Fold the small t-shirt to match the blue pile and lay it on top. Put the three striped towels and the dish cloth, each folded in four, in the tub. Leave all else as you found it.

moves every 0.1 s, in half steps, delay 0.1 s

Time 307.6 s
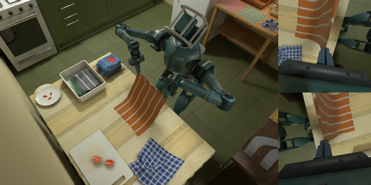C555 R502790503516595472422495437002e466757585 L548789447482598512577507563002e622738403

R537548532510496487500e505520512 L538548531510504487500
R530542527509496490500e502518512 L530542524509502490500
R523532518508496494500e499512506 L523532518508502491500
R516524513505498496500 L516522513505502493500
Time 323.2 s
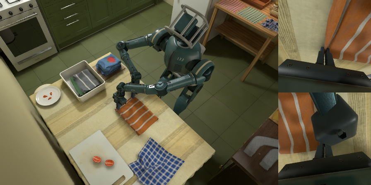C555 R488851486484596476430506571005e468786568 L459850461480595475569495428005e540779456

R500430500503500500500 L502430499503500500500
R502416499504502502500 L503416497504502499500
R500410497504504502500e488454486 L503410497505504496500e503444472
R502408496503504500500e490452482 L503408495505504496500e504444476
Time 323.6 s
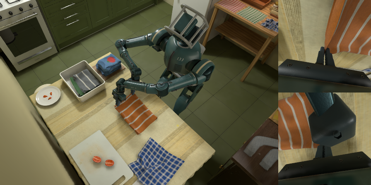C555 R488836486484596478431505572004e466781567 L459835461480595477568497427006e540772451

R501408494503504500504e492454481 L505408493506502498500e505448478
R503412495504502502500e494456477 L506412492506502498500e506454479
R502410493504498502500 L507410489506498498500e508452485
R501410492504496502500 L508412491507494499500
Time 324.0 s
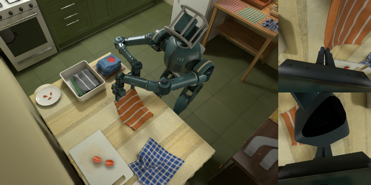C555 R489816485482596480432503573004e464771563 L460815459481596481567498425006e542760446

R501412492504494502500 L508410488506492501500
R502412490504492502500 L508412485504492499500
R501412489504492502500 L509412482506492498500
R499414490504492502500e503450482 L510414481507492499500
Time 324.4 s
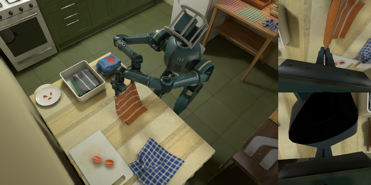C555 R489800484482597482429500570004e464762558 L462798457482597483570501429006e543751444

R495420491503488503500e508434488 L511418478508488501500
R492426494504484505500e509438492 L509424480508484501500
R486440496504478505500e507456499 L507440481510478502500
R482454497505474506500e505464509 L506454482511472504500
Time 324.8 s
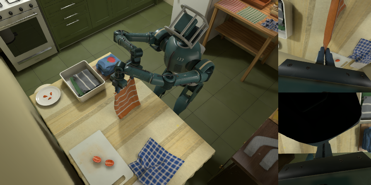C555 R488781482482597483422496562004e465749555 L464779453484598488577505436006e545743444

R473462499504472507500e506464516 L505462481511468504500
R469464500504472507500e504474515 L505464481509470505500
R464466501504470507500e502486514 L505466481509470505500
R462470501504470507500 L505470481511470504500
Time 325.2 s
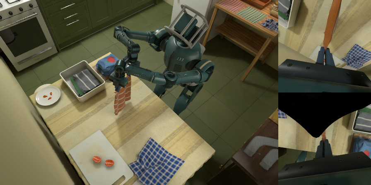C555 R482772482481596482411491545004e466742558 L465771448483598493589512455005e546739444

R459474500504470507500 L503472482511470504500
R457474502504470507500 L502474483509470505500
R459476500504472507500 L501476486509470505500
R459478498504472507500 L501478489509470505500
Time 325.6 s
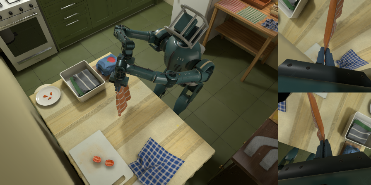C555 R474766482480596480404485524003e466741560 L466765445481598497596518477005e547737443

R461478496504472507500 L499478493509470505500
R462478495504470507500 L499478496511468507500
R465480493502472509500 L499480498508470509500
R465482490501472510500 L497482500503470510500
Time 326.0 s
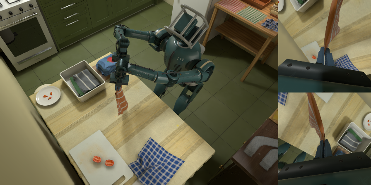C555 R466762481480596479402480505003e467741560 L466761443478598500598522498005e548735443

R465482490499472508500 L497482500503470510500e514486486
R464482488499472508500 L497482500503470510500
R464482488498472510500 L499484498505470512500
R466484487498472510500 L499484498505472512500
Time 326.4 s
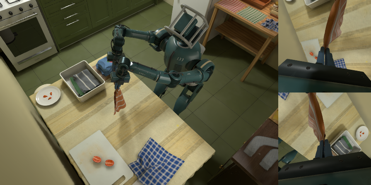C555 R458758479478594474405473483003e467741560 L466756443470595496593530523005e551733440

R464484485499472508500 L498484501506472511500
R464486485499470508500 L498484501505470509500
R464486485499470508500 L497486500503470510500
R463488484499472508500 L499488498503470510500
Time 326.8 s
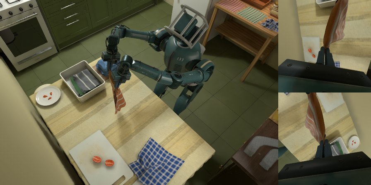C555 R450755476479593469413468464003e467740559 L465753443464593493583535543005e553731437

R465488483499472508500 L500490500505470512500
R465490483498474510500e503492487 L500490500505470512500
R469492484499476508500e504492489 L501492502503474510500
R473492486499478508500 L501492502504478507500
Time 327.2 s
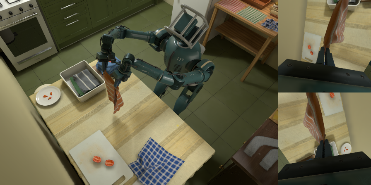C555 R442752472480591464424462448003e467740556 L465751443459590488569539561005e555730435

R478496489499484506500 L500496500502482506500
R485498492500490503500 L500498500501488504500e506490501
R492500496498494501500 L501500502501494502500
L503498500
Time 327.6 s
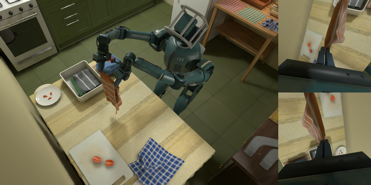C555 R438751470481590462431460440003e468739554 L465750444457589484559541569005e557729434

hold
hold
R500500500
hold
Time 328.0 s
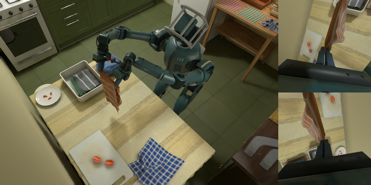C555 R438751470481590461431459440003e468740554 L465750444457589485559540569005e557729434

hold
hold
hold
hold
hold
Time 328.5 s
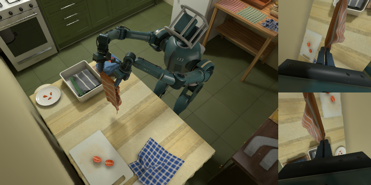C555 R438751470481590461431459440003e468740554 L466750444457589485560540569005e557729434

hold
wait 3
B500499500
B501494499
B503489499
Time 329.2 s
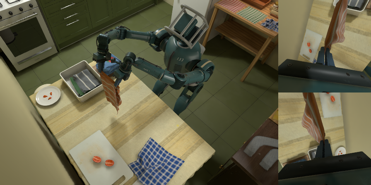C555 R438751470481590461431459440003e468740554 L466750444457589485560540569005e557729434

B504483498
B505478497
B506474496
B507470496
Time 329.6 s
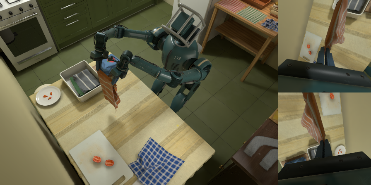C555 R433751475481590461431459440003e463740559 L460750449457589485560540569005e551729439

B507467496
B508465496
B508464495
B508463495
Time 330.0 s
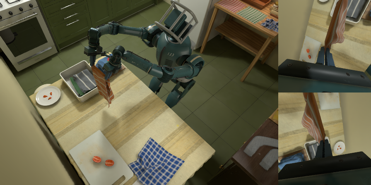C555 R421751486480590461430459441003e452740569 L448750459457589486561540568005e539729448

B508463495
B508464496
B508466496
B507469496
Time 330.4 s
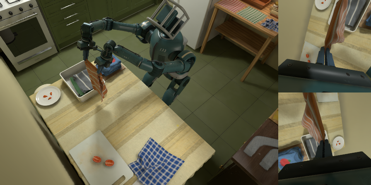C555 R408751499480590462429459442003e440740581 L434750471457589486562540567005e525729459

R502498499501500502500 B506472496
B506475497
B505480497
B503485498
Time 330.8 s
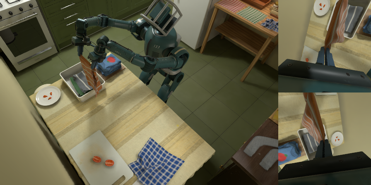C555 R399751508479590462429459443003e431739590 L425750480457589487562540567005e514729467

B502491499
hold
B500499500
hold
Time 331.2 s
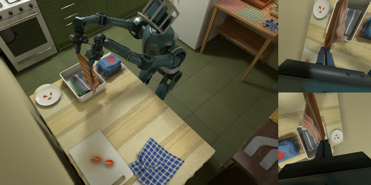C555 R394751512479590462429459443003e427739594 L420750484457589487563540567005e511729470

B501498499
B501497499
B501495499
B501495500
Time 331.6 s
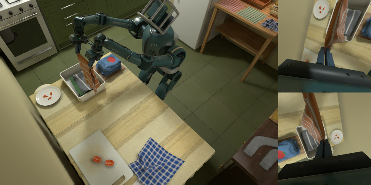C555 R393751512479590462429459443003e427739594 L419750485456589487563540566005e510729471

B501494500
B502493499
B502493499
R498502501 B502492499
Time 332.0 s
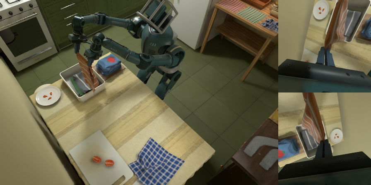C555 R391751514479590463428459443003e425739596 L417750487456589487563540566005e508729473

B502492499
B502491499
B502491499
B502490498
